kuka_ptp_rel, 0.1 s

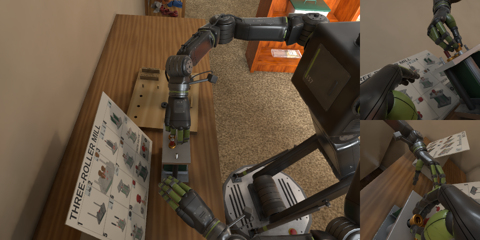R joints 85 16 -84 70 105 -60 -35, 544 43 175, 1 2 -100, 13 99 2, 15, tips 15 31 124, 23 61 125, 6 62 125, -10 43 56, -22 42 51. L joints 27 40 -26 73 138 -46 -89, 581 206 107, 44 -67 -60, -42 43 -80, 96, tips 15 12 123, 21 -106 124, 4 -106 125, -13 -107 122, -28 -104 102. Torso joints 442. Base. Camera 668 555 839, -14 -65 -74, -99 16 5

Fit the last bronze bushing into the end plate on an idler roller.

R: PTP_REL {A1 -0.25, A2 -0.01, A3 -0.03, A4 -0.06, A5 -0.12, A6 0.16, A7 -0.14}
R: GRIP(0.0)
